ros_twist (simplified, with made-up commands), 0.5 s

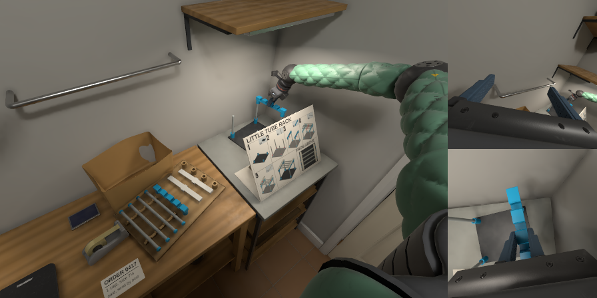R 942 -629 189, 36 13 -92, 35 -94 0, 23. L 620 330 680, 91 -40 -7, -39 -92 6, 110. Base. Head -22 45. Camera 137 -31 811, 65 -26 -71, -37 -93 0

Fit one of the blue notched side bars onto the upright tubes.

right_twist: {linear: {x: 0.000, y: -0.001, z: -0.034}, angular: {x: 0.00, y: 0.00, z: 0.00}}
right_gripper: {position: 0.000}
left_twist: {linear: {x: -0.001, y: 0.003, z: 0.000}, angular: {x: 0.00, y: 0.00, z: 0.00}}
left_gripper: {position: 0.110}
cmd_vel: {linear: {x: 0.000, y: 0.000}, angular: {z: 0.000}}
head: {pan: 0.00, tilt: 0.00}
